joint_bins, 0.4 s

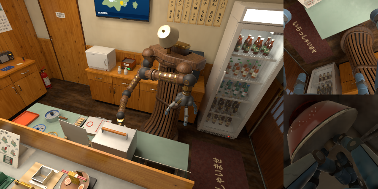R joints 12 41 -59 80 40 -45 -1, 834 203 112, 51 65 -56, 41 38 83, 0, tips 0 35 121, 23 -2 185, 0 33 179, -22 1 185. L joints -21 109 66 110 -117 -104 44, 484 521 543, -1 0 -100, 77 -64 0, 195, tips 0 110 179, 110 0 179, 0 -110 179, -110 0 179. Torso joints 369. Base. Camera 1279 912 1319, -56 -58 -60, -74 68 3

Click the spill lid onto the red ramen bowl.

129 124 126 123 129 135 124 0 128 128 128 128 128 128 128 128 128 127 126 128 128 128 128 127 128 128 129 255 128 128 128 128 128 128 128 128 128 128 128 128 128 128 128 128
